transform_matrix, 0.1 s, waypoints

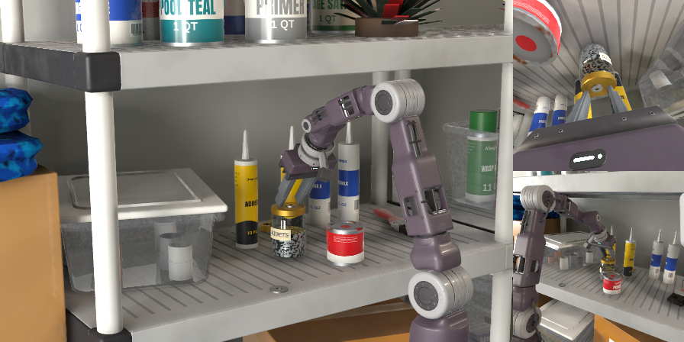R 604 109 129, 62 13 -78, -21 98 0, 39. Camera -1155 698 563, 94 -27 -20, -28 -96 -1
matrix: -0.758 -0.209 0.617 0.604 -0.162 0.978 0.132 0.109 -0.631 0.000 -0.775 0.129; gripper: 0.039

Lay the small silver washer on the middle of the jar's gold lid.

matrix: -0.759 -0.202 0.619 0.606 -0.155 0.979 0.130 0.106 -0.633 0.003 -0.775 0.143
